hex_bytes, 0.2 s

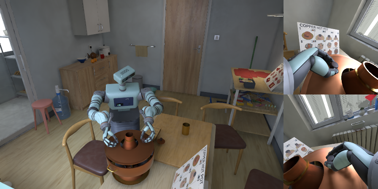R -160 678 805, 80 45 -39, -48 11 -87, 6, tips 13 29 103, 19 47 104, 3 49 104. L 4 677 834, -59 48 -64, -77 -9 63, 16, tips 13 -23 104, 17 -53 105, 4 -50 106. Base. Camera 1658, -1 42 91, 100 1 0

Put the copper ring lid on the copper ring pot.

7F4807807800800800FFF8008008008008008008008008007EA7FF809800800800FE7800800800800800800800800800800800800
